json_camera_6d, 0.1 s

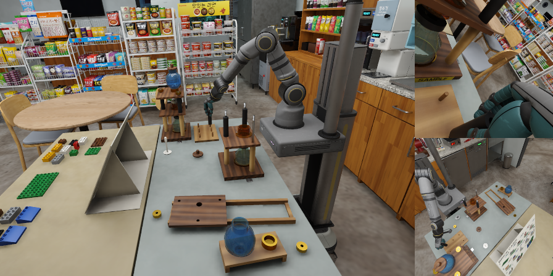R 11 -139 1406, 6 89 46, -56 -35 75, 14, tips 13 25 104, 18 51 105, 3 53 105. Base. Camera 615, -5 -89 -46
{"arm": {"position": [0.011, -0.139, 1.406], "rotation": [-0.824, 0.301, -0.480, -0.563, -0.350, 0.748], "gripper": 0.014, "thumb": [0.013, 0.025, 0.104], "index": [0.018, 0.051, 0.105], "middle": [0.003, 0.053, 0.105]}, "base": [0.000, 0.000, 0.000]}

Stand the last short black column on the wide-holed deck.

{"arm": {"position": [0.011, -0.178, 1.376], "rotation": [-0.814, 0.307, -0.493, -0.577, -0.345, 0.740], "gripper": 0.000, "thumb": [0.014, 0.035, 0.101], "index": [0.017, 0.045, 0.103], "middle": [0.004, 0.049, 0.104]}, "base": [0.000, 0.000, 0.000]}
